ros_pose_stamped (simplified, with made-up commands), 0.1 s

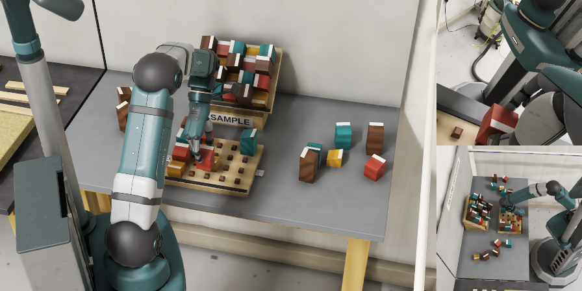R 288 349 108, 12 -12 -99, -67 -74 1, 22, tips 15 21 124, 15 71 125, 6 45 63. Base. Camera 52 -913 1270, 16 73 -66, 97 -25 -4
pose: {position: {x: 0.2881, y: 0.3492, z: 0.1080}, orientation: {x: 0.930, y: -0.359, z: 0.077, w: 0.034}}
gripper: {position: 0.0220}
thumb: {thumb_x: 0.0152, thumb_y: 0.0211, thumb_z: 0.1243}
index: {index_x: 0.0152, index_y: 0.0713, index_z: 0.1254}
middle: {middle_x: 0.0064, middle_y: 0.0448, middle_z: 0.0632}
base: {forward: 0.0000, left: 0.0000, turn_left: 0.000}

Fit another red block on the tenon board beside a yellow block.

pose: {position: {x: 0.2880, y: 0.3494, z: 0.1038}, orientation: {x: 0.931, y: -0.355, z: 0.073, w: 0.035}}
gripper: {position: 0.0065}
thumb: {thumb_x: 0.0159, thumb_y: 0.0367, thumb_z: 0.1207}
index: {index_x: 0.0173, index_y: 0.0545, index_z: 0.1214}
middle: {middle_x: 0.0064, middle_y: 0.0448, middle_z: 0.0631}
